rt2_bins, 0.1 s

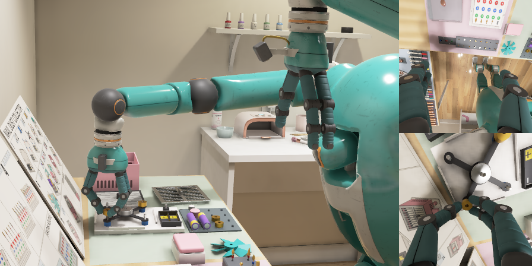R 641 -109 52, 1 -1 -100, -93 37 -1, 10, tips 0 -14 144, 12 14 146, -12 13 146. L 383 302 318, 0 0 -100, 0 -100 0, 126, tips 0 75 145, 12 -74 147, -12 -74 147. Base. Camera 746 1070 481, -25 -95 -21, -97 25 4

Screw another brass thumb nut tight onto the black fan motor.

0 128 128 127 128 128 128 255 128 128 128 128 128 128 128 128 128 128 128 128 128 128 128 0 128 128 128 128 128 128 128 128 128 128 128 128
